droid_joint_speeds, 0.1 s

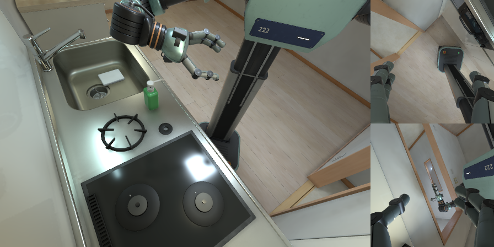R joints 9 65 114 -39 84 40, 371 -216 1290, -18 94 -29, -94 -8 32, 78, tips 0 -49 145, 12 47 146, -12 47 146. L joints 14 125 138 -55 76 -51, 314 326 1287, 0 0 -100, 0 -100 0, 126, tips 0 75 145, 12 -74 147, -12 -74 147. Torso joints 849. Camera 800 -234 1574, -58 -4 -81, -22 97 10

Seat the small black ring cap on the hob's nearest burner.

[-0.14, -0.42, -0.21, 0.23, -0.14, -0.97, 0.37, 0.000, 0.000, 0.000, 0.000, 0.000, 0.000, 0.000, 0.000, 0.000, 0.00, 0.01, 0.00, 0.00, -0.01, 0.00, 0.00, 0.000, 0.000, 0.000, 0.000, 0.000, 0.000, 0.000, 0.000, 0.000, 0.000]
